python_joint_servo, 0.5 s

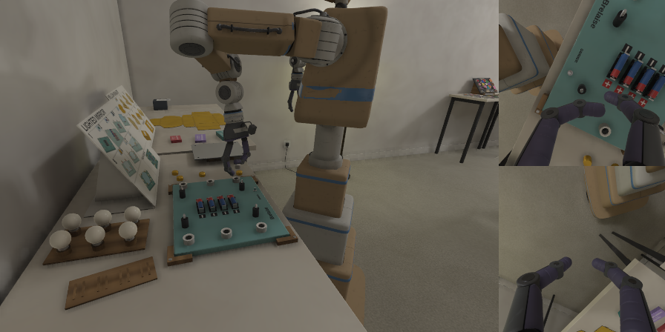R joints 130 71 -133 142 -77 3 84, 237 -386 171, 0 0 -100, 31 95 0, 29, tips 0 -23 146, 0 23 147. L joints 98 40 -120 132 -72 -1 68, 222 289 96, -20 7 -98, 35 94 0, 5, tips 0 41 144, 0 19 114. Torso joints 547. Base. Camera -105 970 425, 37 -84 -39, -91 -41 1
right.servo_j([2.278, 1.239, -2.323, 2.471, -1.349, 0.060, 1.468])
right.gripper.move(0.029)
right.move_thumb(0.000, -0.023, 0.146)
right.move_index(0.000, 0.023, 0.147)
left.servo_j([1.708, 0.702, -2.087, 2.297, -1.257, -0.017, 1.184])
left.gripper.move(0.005)
left.move_thumb(0.000, 0.041, 0.144)
left.move_index(0.000, 0.019, 0.114)
torso.move(0.547)
base.move(0.000, 0.000, 0.000)

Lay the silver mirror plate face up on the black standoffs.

right.servo_j([2.267, 1.237, -2.327, 2.467, -1.342, 0.049, 1.465])
right.move_thumb(0.000, -0.024, 0.146)
right.move_index(0.000, 0.023, 0.146)
left.servo_j([1.682, 0.750, -2.056, 2.128, -1.137, 0.071, 1.100])
left.gripper.move(0.000)
left.move_thumb(0.000, 0.037, 0.142)
torso.move(0.549)
